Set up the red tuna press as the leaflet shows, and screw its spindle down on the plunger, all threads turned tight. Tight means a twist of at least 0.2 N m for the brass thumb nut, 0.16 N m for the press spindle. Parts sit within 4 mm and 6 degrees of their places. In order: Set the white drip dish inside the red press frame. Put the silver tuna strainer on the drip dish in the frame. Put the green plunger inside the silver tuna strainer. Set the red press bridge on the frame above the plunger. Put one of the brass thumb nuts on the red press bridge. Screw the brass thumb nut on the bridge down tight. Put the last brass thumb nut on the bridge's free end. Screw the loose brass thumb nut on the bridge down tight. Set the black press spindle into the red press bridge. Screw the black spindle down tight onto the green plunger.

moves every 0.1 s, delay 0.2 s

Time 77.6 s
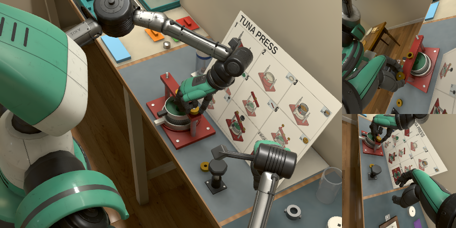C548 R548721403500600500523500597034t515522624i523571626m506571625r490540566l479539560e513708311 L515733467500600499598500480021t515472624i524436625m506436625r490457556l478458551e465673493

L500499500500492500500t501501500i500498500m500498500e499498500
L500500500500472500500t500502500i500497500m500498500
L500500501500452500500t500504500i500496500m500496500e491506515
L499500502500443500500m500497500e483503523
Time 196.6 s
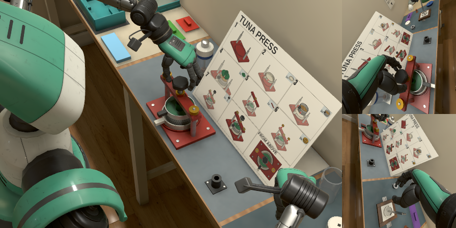C548 R558721385500600500523500597034t515522624i523571626m506571625r490540566l479539560e504700300 L506725485499600500403499525051t515486625i524420626m507421625r490460566l479460559e404664522

L500500500500452500500e525507502
L501500500500447500500
L501500500500443500500
L501500500500441500500
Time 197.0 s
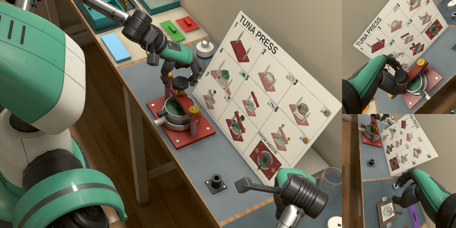C548 R558720385500600500523500597034t515522624i523571626m506571625r490540566l479539560e504700300 L505726485499600500409499460051t515486625i524420626m507421625r490460566l479460559e414666522

L500500500500441500500e553479473
L500500500500441501500e551480468
L500499500500440501500
L499500499500440502500e540489468
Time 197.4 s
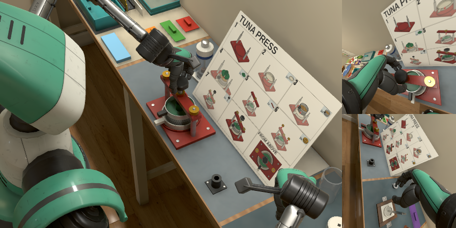C548 R558721385500600500523500597034t515522624i523571626m506571625r490540566l479539560e504700300 L506726485501600499470500404051t515486625i524420626m507421625r490460566l479460559e435657512

L499500500500441502500e532485466
L500499500500441501500e526488469
L500499499500445500500e520495477
L500499500500465500500
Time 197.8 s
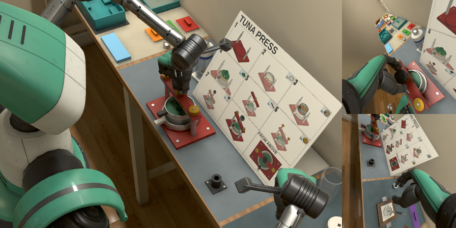C548 R558721385500600500523500597034t515522624i523571626m506571625r490540566l479539560e504700300 L506726485500600500554500416051t515486625i524420626m507421625r490460566l479460559e449653499

hold
hold
hold
Lt500497500i500503500m500503500
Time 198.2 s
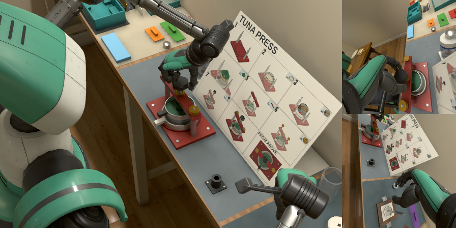C548 R558721385500600500523500597034t515522624i523571626m506571625r490540566l479539560e504700300 L506725485500600500584500446051t515486625i524420626m507421625r490460566l479460559e452653496

L500500499500501500500t500495500i500505500m500505500
L500500500500503500500t500495500i500505500
L500500500500508500500t500495500i500506500m500505500
L500500500500527500500t500499500i500501500m499500500e491492502
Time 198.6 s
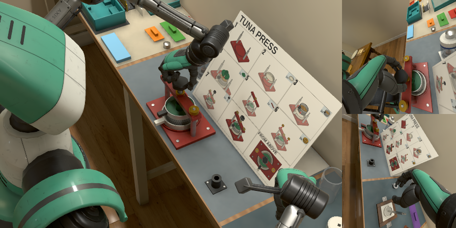C548 R558721385500600500523500597034t515522624i523571626m506571625r490540566l479539560e504700300 L506725485500600500583500445044t515483625i524424626m507424625r490460566l479460559e452653496

L500500500500547500500t501487497i499506498m499506498r500500499l500500499
L499499500500557500500t502473493i498512497m500512496r500500497l500500497e474487512
L499499500500559500500t502465489i498517496m500517495
L499499500501559500500m500516495r500500497l501499498
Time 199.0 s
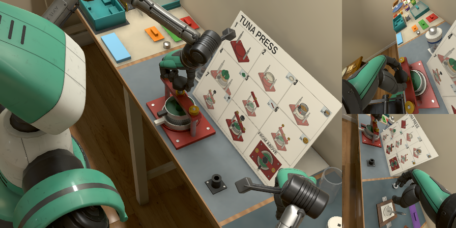C548 R558721385500600500523500597034t515522624i523571626m506571625r490540566l479539560e504700300 L506726485500600500548500412039t516481624i524427625m506426625r490460566l479460559e445649499

L499499500500559500500t501465488i498518496m500517495r500500497l501499498e457501527
L499499500500559500500t500466489i498517496l501499498e453517535
L499499500500559499500t500469490i498515496m500515495r500500497l500500498
L499499501500559499500t499473492i499513497m499513496l500500498
